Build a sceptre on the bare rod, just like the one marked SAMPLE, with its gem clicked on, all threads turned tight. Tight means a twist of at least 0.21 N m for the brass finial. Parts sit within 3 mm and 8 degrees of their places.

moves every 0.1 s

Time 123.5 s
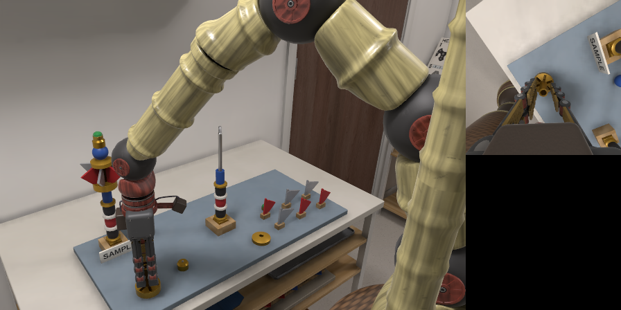C527 R454657416500600500481500598031e524515387

hold
hold
hold
hold
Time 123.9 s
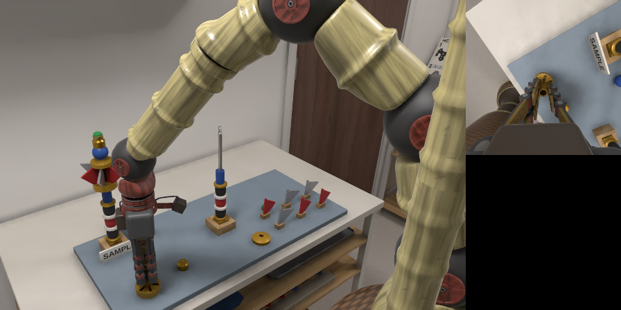C527 R454657416500600500481500598017e524515387

hold
hold
hold
R504488503
R507477509500501500500
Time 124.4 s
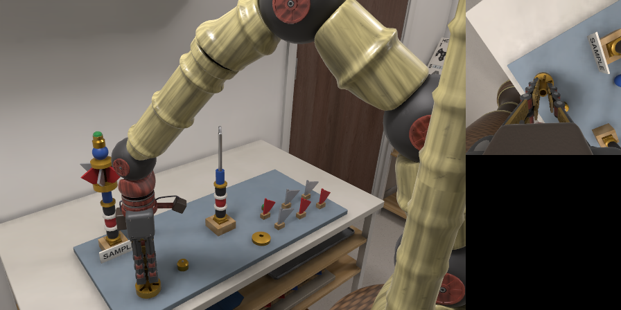C527 R454656416500600500481500598016e524515386

R512463517500503500500
R516455523500504500500
R519449528500504500500
R521447531500505499500
